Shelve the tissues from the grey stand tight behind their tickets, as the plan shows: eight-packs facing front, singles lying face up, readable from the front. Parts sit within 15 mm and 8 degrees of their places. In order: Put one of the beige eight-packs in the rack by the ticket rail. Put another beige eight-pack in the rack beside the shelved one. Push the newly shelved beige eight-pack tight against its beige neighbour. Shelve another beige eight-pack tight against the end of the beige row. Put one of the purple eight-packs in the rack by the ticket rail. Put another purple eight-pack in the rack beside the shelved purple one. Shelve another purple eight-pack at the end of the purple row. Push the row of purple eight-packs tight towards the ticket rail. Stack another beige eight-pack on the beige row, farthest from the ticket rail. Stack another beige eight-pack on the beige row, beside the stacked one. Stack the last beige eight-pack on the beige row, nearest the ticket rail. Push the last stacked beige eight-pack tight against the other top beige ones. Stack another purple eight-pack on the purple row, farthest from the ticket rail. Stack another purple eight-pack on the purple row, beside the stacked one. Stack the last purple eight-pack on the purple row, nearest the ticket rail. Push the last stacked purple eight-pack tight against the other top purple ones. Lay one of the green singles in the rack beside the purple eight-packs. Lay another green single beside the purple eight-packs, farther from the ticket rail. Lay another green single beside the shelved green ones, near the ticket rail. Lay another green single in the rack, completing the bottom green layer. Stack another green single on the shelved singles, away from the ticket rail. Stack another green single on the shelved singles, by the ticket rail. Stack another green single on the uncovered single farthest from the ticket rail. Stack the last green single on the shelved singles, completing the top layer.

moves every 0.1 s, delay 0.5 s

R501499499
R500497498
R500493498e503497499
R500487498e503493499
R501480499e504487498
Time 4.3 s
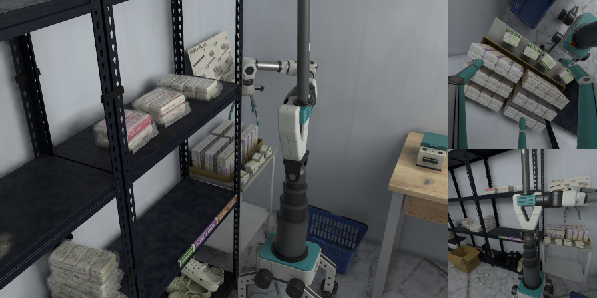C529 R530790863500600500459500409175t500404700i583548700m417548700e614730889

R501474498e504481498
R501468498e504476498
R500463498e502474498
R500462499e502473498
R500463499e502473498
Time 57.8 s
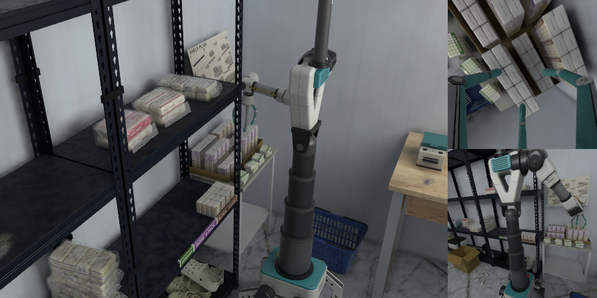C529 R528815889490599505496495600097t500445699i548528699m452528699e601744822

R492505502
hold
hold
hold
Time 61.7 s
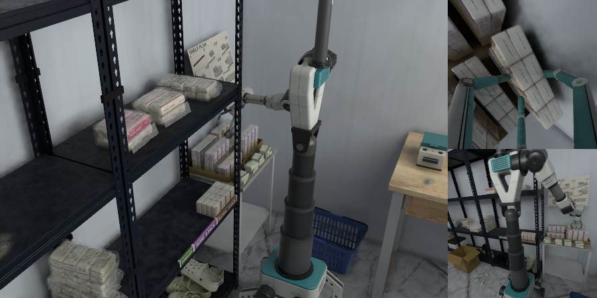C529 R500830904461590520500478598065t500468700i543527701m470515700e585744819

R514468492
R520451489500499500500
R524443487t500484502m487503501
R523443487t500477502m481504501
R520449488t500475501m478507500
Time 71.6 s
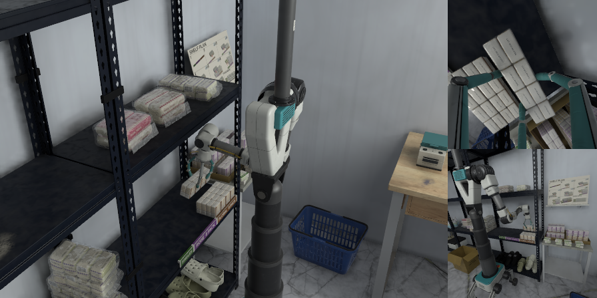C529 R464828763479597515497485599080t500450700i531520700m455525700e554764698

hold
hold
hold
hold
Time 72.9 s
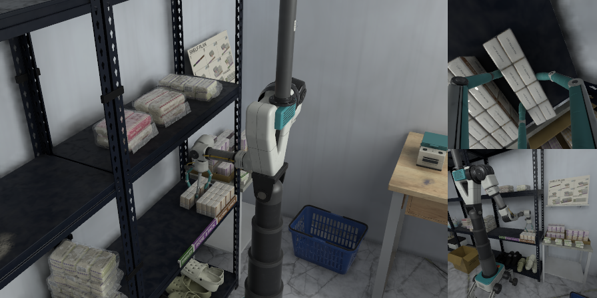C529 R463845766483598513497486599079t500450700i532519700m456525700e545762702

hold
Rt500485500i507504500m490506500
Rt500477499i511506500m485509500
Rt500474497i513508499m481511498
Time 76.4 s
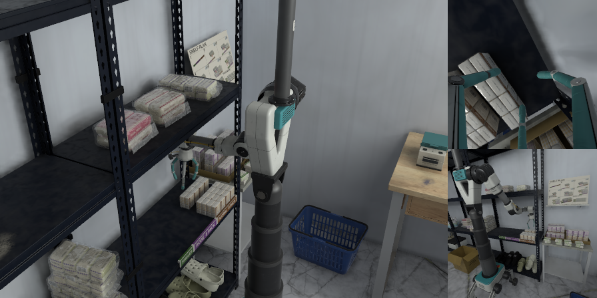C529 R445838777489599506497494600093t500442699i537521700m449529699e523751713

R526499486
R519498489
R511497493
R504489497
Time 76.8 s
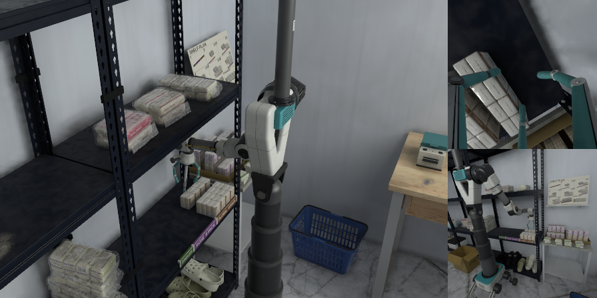C529 R448842775488599506498493600093t500442699i537521700m449529699e525752712

R500481500
R498475500m498499500
R498474500m499500500
R498480500
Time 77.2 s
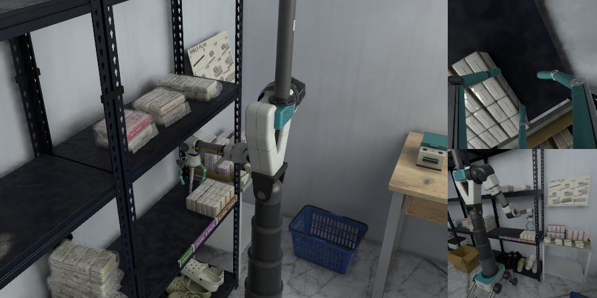C529 R455842771488599507498493600093t500442699i537521700m449529699e534757708

Rm500501500
hold
hold
hold
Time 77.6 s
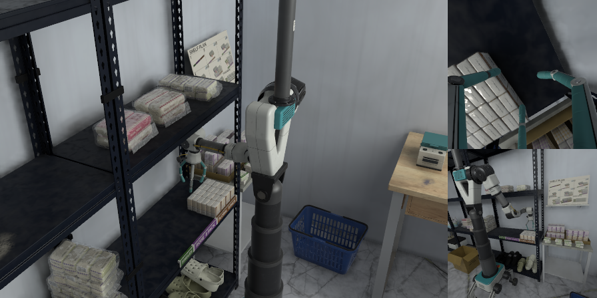C529 R456838771488599507498493600093t500442699i537521700m450529699e535757708

hold
R517496490501488499500
R535495481502476497500
R554494471502461495500e565509505
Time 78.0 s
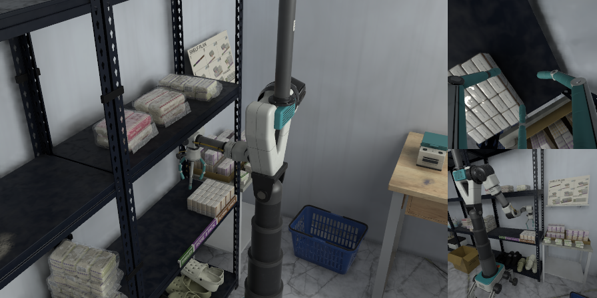C529 R455834771488599506498493600093t500442699i537521700m449529699e535757708

R563492466502451494500
R565492465502444493500
R563492465501441493500
R561493466500440493500
R558493467500439493500
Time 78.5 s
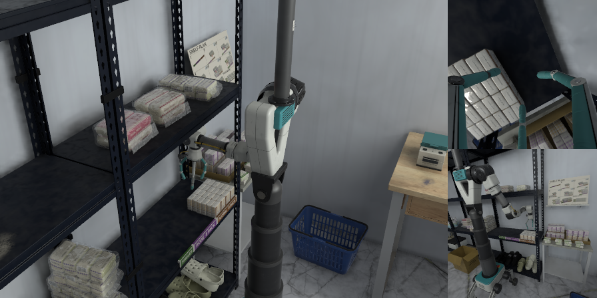C529 R457833770489599506492493599093t500442699i537521700m450529699e540758708

R556494469499439494500
R554493470499439495500
R553494471499440496500
R553494470499440497500
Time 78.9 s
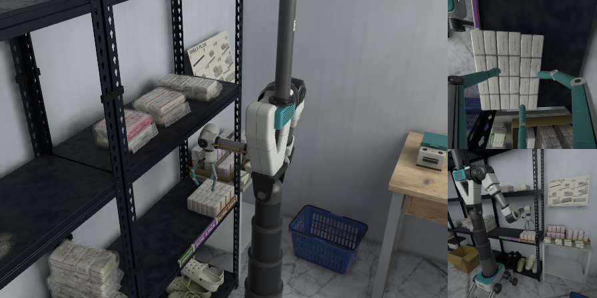C529 R478831759493600505438492578093t500442699i537521700m449529699e564759711

R552494471499440498500
R552493471499439499500
R551493471499439499500
R550493472499440499500
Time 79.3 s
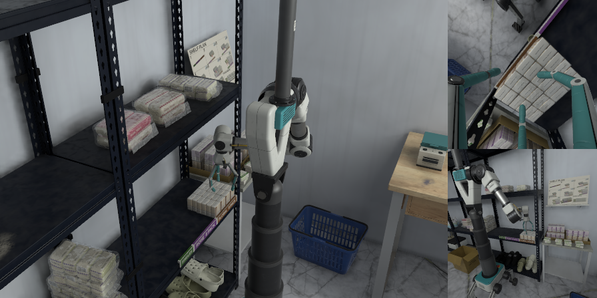C529 R496829750497600502403497524093t500442699i537521700m449529699e585751718

R547494473499444499500
R542495476499450500500e521444525
R530496482499465500500
R517497489500480500500
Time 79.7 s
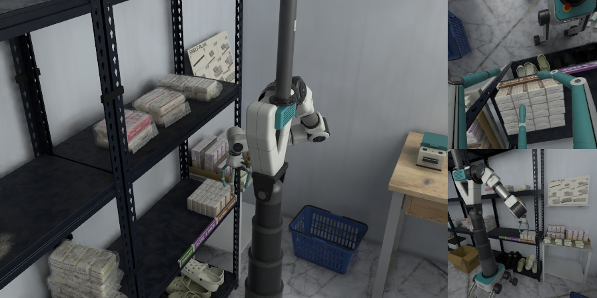C529 R511828742499600501405500467093t500442699i537521700m449529699e602737728

hold
hold
hold
hold
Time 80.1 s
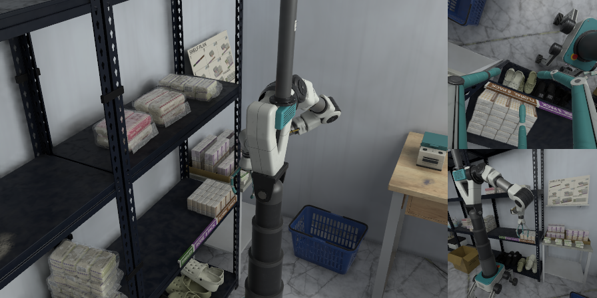C529 R527826733500600500449500414093t500442699i537521700m449529699e612718737

hold
hold
R500500500
hold
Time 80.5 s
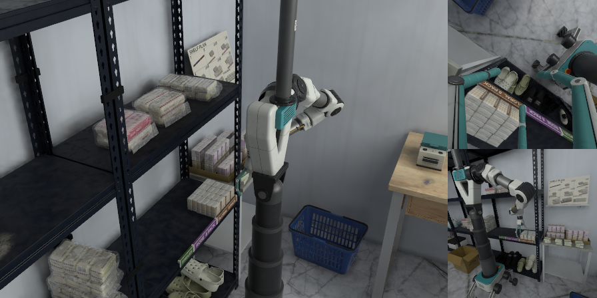C529 R532826730499600500464500407093t500442699i537521700m449529699e613713739

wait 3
B500497500
B500491500
B500483500
B500476500
R501501502 B500469500
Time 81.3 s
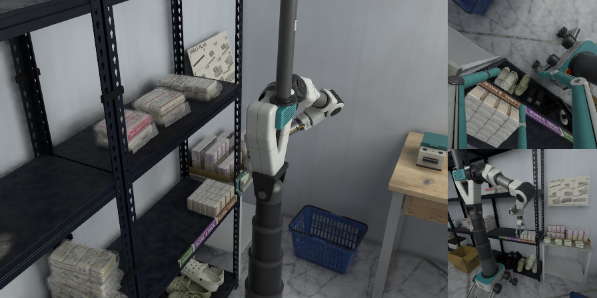C529 R532826730500600500464500407093t500442699i537521700m449529699e613713739

B500463500
B500458500
B500454499
B499449499
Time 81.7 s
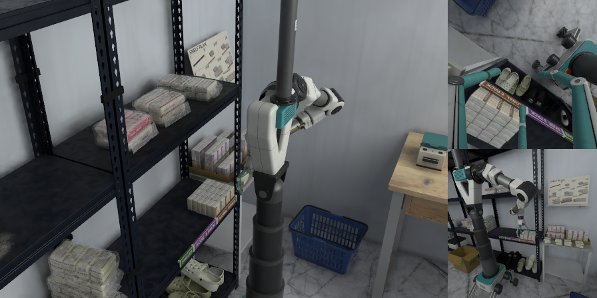C529 R534825734500600501464500407093t500442699i537521700m449529699e615713742

B499445500
B500441500
B500438500
B500436500
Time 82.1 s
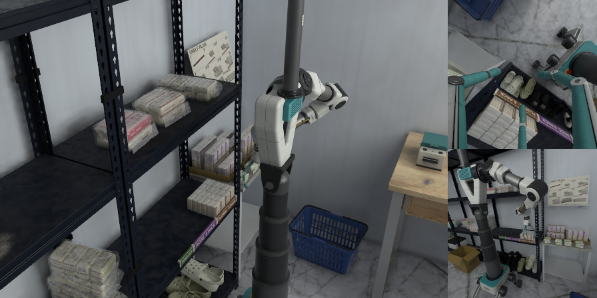C529 R540826747500600500464500407093t500442699i537521700m449529699e622713755

B500435500
B500434499
B499435499
B499436500
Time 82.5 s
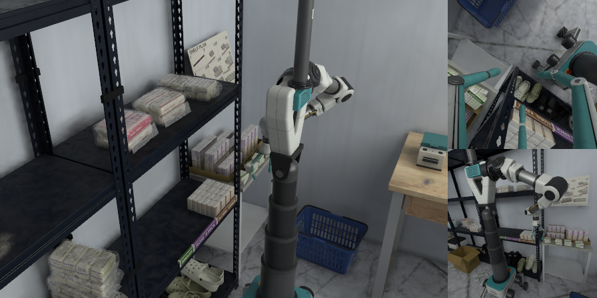C529 R553826770500600500464500407093t500442699i537521700m449529699e633713776

B500438500
B500440500
B500443499
B500447499
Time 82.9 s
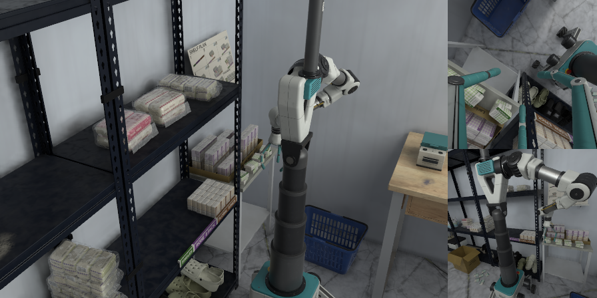C529 R565826792500600500464500407093t500442699i537521700m449529699e646713800

B500452500
B499457500
B499462500
B500468500
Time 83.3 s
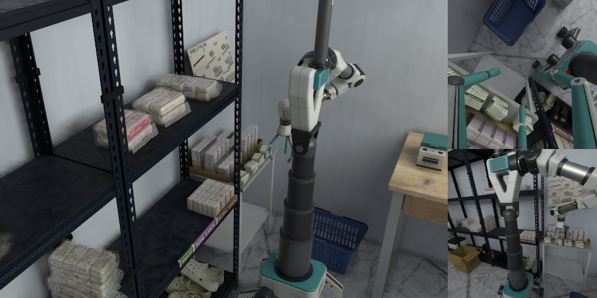C529 R579826818500600500464500407093t500442699i537521700m449529699e659713823

B500475500
B500482500
B500489500
hold
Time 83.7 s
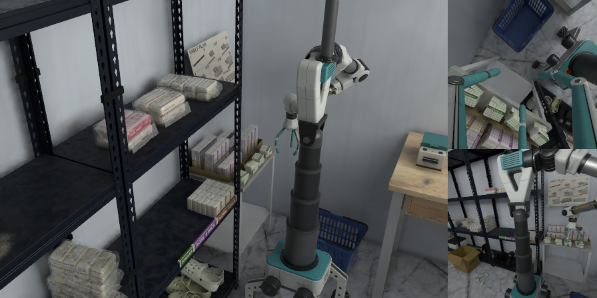C529 R588826834500600500464500407093t500442699i537521700m449529699e669713841

hold
hold
R500493513500493500500t500505500i507504500m505497500
R500488528500484500500
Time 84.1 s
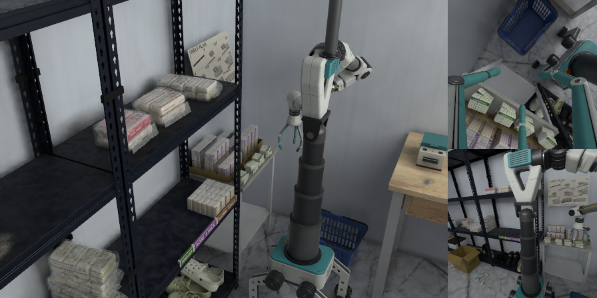C529 R593826845500600500464500407093t500442699i537521700m449529699e675714851

R488486540500474500500t500505500m505497500
R472487542500465500500i498499500m503498500
R454490540500456500500t500510499i487492498m513493499
R442492537500449500500t500503500i497498500m504498500
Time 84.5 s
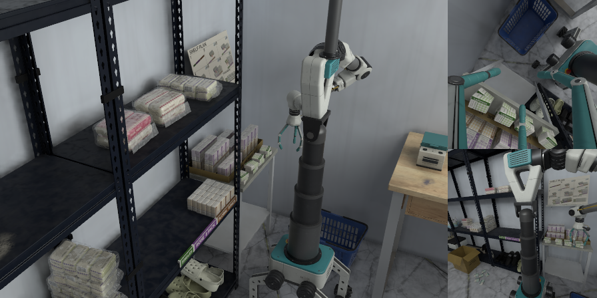C529 R593826844500600500464500407093t500442699i537521700m450529699e675714852

R435493535500445500500t500499500i506503500m497501500e455534507
R432493534500442500500
R430493535500442500500
R428493536501443500500i501501500
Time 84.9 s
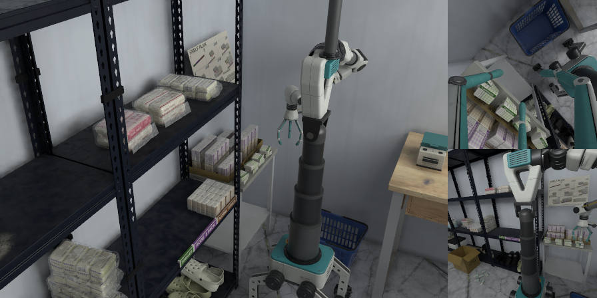C529 R589822856500600500491500400087t500449699i541524700m456525699e671706860

R425493537501450500500
R425493537501459500500
R433493533500473500500
R445494527
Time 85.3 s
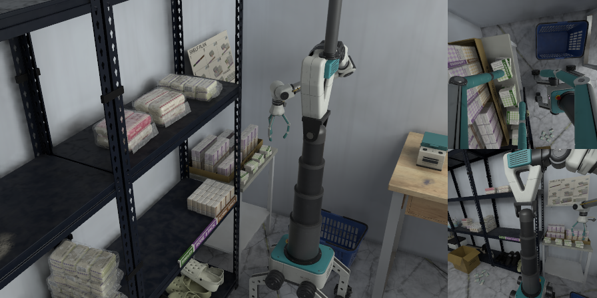C529 R570821868500600500548500412086t500450699i543524699m457524699e658715863

R465495516
R482496508
R494497502501499501500
hold
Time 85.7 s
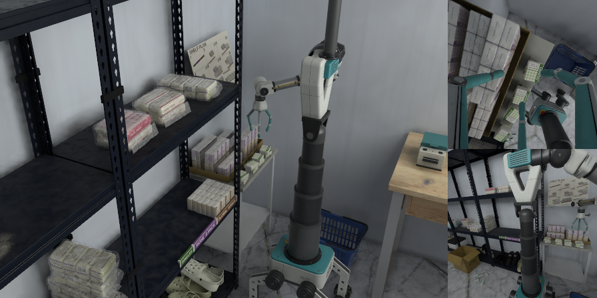C529 R547819880500600500585499447087t500450699i544525699m456525699e637724865

hold
R500499499
R500500499
R500508499
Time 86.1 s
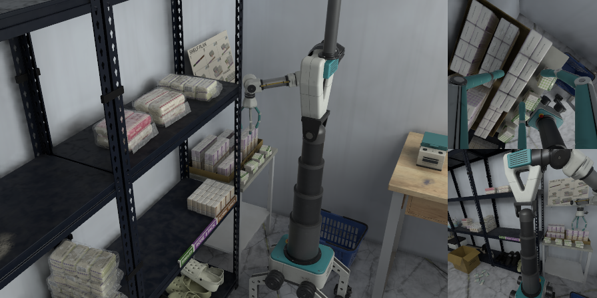C529 R536818886501600499589499455087t500450699i544525699m456525699e623727864

R501516500501501500500
R501522499
R500523498
R500516498
R500509499
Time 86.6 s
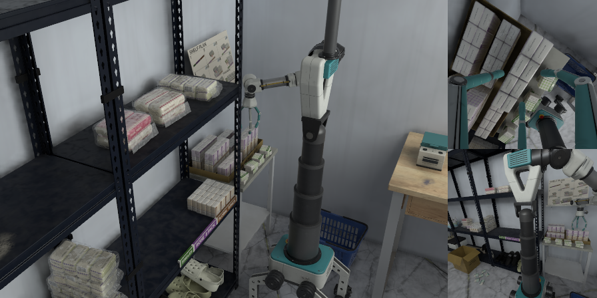C529 R535818886500600500589500455087t500450699i544525699m456525699e623727864

hold
hold
hold
hold
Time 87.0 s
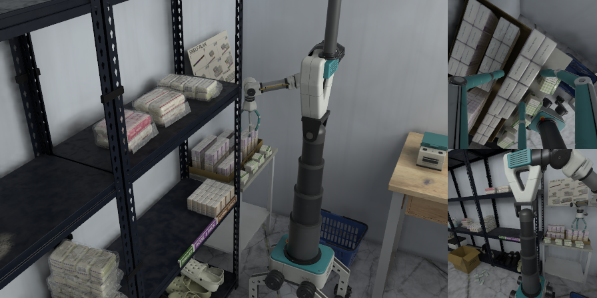C529 R535824886500600500589500455087t500450699i544525699m456525699e622729863

hold
hold
R501498498
R501497499
